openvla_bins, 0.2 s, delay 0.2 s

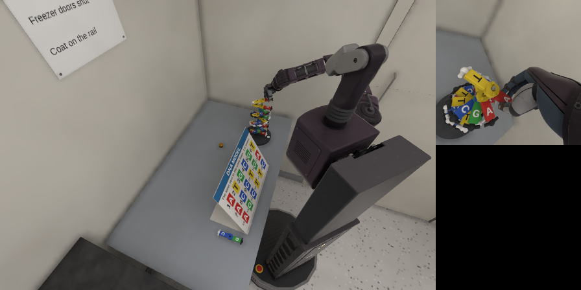R 279 -260 1130, 5 65 76, -20 -73 65, 14, tips 12 24 105, 20 50 106, 5 51 105, -8 36 47, -18 35 43. Base. Camera 1752, -5 -65 -76

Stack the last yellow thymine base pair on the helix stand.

128 134 134 128 129 129 0 128 128 128 128 128 128 128 128 128 128 128 128 128 128 128 128 128 128
